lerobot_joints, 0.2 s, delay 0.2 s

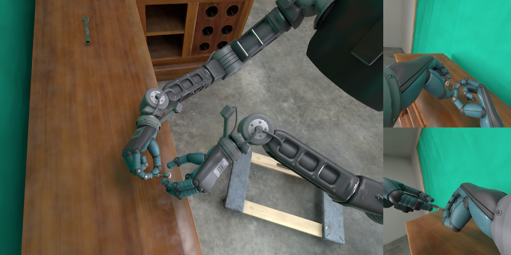R joints 38 13 -14 68 -85 39 154, 735 -96 1055, 26 87 -42, 82 3 58, 0, tips 18 35 106, 20 50 107, 6 45 63, -10 43 56. L joints 71 13 -77 86 10 -71 137, 696 -71 1089, 58 -58 -57, -74 -67 -7, 30, tips 15 -24 125, 24 -69 125, 6 -70 126, -10 -40 66. Torso joints 375. Base. Camera 827 66 1629, -40 -33 -85, -78 62 13
{"right_j1.pos": 38.1, "right_j2.pos": 13.1, "right_j3.pos": -14.3, "right_j4.pos": 67.6, "right_j5.pos": -85.2, "right_j6.pos": 39.0, "right_j7.pos": 153.9, "right_grip.pos": 0, "right_thumb_x.pos": 18.1, "right_thumb_y.pos": 34.9, "right_thumb_z.pos": 105.9, "right_index_x.pos": 19.6, "right_index_y.pos": 50.1, "right_index_z.pos": 106.8, "right_middle_x.pos": 6.5, "right_middle_y.pos": 44.6, "right_middle_z.pos": 62.6, "right_ring_x.pos": -10.0, "right_ring_y.pos": 43.1, "right_ring_z.pos": 56.1, "left_j1.pos": 70.9, "left_j2.pos": 13.5, "left_j3.pos": -76.7, "left_j4.pos": 85.7, "left_j5.pos": 9.6, "left_j6.pos": -70.5, "left_j7.pos": 137.1, "left_grip.pos": 32, "left_thumb_x.pos": 15.3, "left_thumb_y.pos": -23.9, "left_thumb_z.pos": 124.6, "left_index_x.pos": 23.8, "left_index_y.pos": -68.7, "left_index_z.pos": 125.1, "left_middle_x.pos": 6.3, "left_middle_y.pos": -69.6, "left_middle_z.pos": 125.6, "left_ring_x.pos": -9.9, "left_ring_y.pos": -40.3, "left_ring_z.pos": 65.8, "t1.pos": 374.7, "forward.pos": 0.0, "left.pos": 0.0, "turn_left.pos": 0.0}

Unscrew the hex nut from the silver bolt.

{"right_j1.pos": 38.1, "right_j2.pos": 13.1, "right_j3.pos": -14.2, "right_j4.pos": 67.5, "right_j5.pos": -85.1, "right_j6.pos": 39.0, "right_j7.pos": 153.8, "right_grip.pos": 0, "right_thumb_x.pos": 21.4, "right_thumb_y.pos": 54.0, "right_thumb_z.pos": 95.9, "right_index_x.pos": 24.6, "right_index_y.pos": 30.1, "right_index_z.pos": 87.6, "right_middle_x.pos": 6.4, "right_middle_y.pos": 44.1, "right_middle_z.pos": 62.8, "right_ring_x.pos": -10.0, "right_ring_y.pos": 43.1, "right_ring_z.pos": 56.1, "left_j1.pos": 74.8, "left_j2.pos": 24.1, "left_j3.pos": -90.2, "left_j4.pos": 88.3, "left_j5.pos": -19.3, "left_j6.pos": -39.2, "left_j7.pos": 125.5, "left_grip.pos": 32, "left_thumb_x.pos": 15.4, "left_thumb_y.pos": -24.0, "left_thumb_z.pos": 124.6, "left_index_x.pos": 23.8, "left_index_y.pos": -68.7, "left_index_z.pos": 125.1, "left_middle_x.pos": 6.3, "left_middle_y.pos": -70.4, "left_middle_z.pos": 125.5, "left_ring_x.pos": -9.9, "left_ring_y.pos": -40.2, "left_ring_z.pos": 65.6, "t1.pos": 375.9, "forward.pos": -0.1, "left.pos": 0.0, "turn_left.pos": 0.0}
